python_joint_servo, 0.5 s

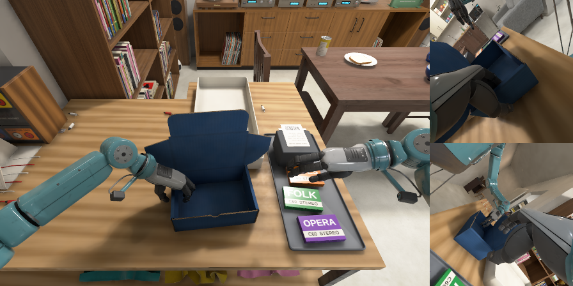R joints 22 40 -6 98 106 -80 -80, 438 -214 176, 22 50 -84, -7 87 50, 59, tips 15 9 124, 21 83 125, 5 84 125. L joints 44 33 -51 90 75 -67 -49, 452 114 43, 0 0 -100, -9 100 0, 38, tips 16 -20 125, 21 -73 126, 4 -73 125. Torso joints 341. Base. Head 0 46. Camera 137 0 598, 70 0 -72, 0 -100 0
right.servo_j([0.382, 0.702, -0.110, 1.712, 1.851, -1.403, -1.399])
right.gripper.move(0.059)
right.move_thumb(0.015, 0.009, 0.124)
right.move_index(0.021, 0.083, 0.125)
right.move_middle(0.005, 0.084, 0.125)
left.servo_j([0.764, 0.574, -0.892, 1.571, 1.316, -1.172, -0.847])
left.gripper.move(0.038)
left.move_thumb(0.016, -0.020, 0.125)
left.move_index(0.021, -0.073, 0.126)
left.move_middle(0.004, -0.073, 0.125)
torso.move(0.341)
base.move(0.000, 0.000, 0.000)
head.move(0.000, 0.800)

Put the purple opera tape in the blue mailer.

right.servo_j([0.131, 0.929, -0.157, 1.945, 1.494, -1.313, -1.337])
right.move_index(0.021, 0.084, 0.125)
left.servo_j([0.826, 0.704, -0.810, 1.798, 1.398, -1.300, -0.719])
left.gripper.move(0.060)
left.move_thumb(0.016, -0.009, 0.125)
left.move_index(0.021, -0.085, 0.125)
left.move_middle(0.004, -0.085, 0.125)
head.move(0.001, 0.801)
